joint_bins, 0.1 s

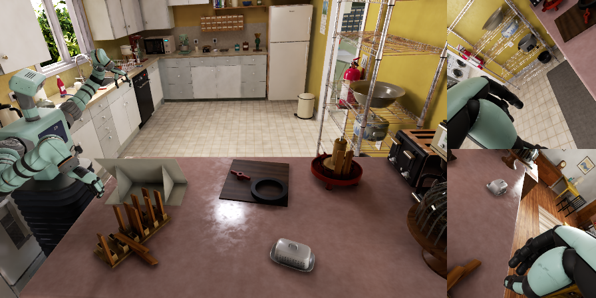R joints 69 72 -28 68 95 -102 57, 585 -484 322, 4 5 -100, 94 -34 2, 9, tips 13 29 104, 20 50 105, 6 50 105. L joints 104 100 -49 113 146 -133 104, 359 350 455, 0 0 -100, -96 -29 0, 39, tips 13 -4 105, 13 -75 105, 5 -36 62. Torso joints 318. Base. Camera 1104 -1149 879, -10 86 -50, 100 8 -5

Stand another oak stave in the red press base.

125 126 130 128 132 130 113 35 128 128 128 128 128 128 128 128 128 128 128 128 128 128 128 128 123 128 128 128 128 128 128 128 128 128 128 128 128 128
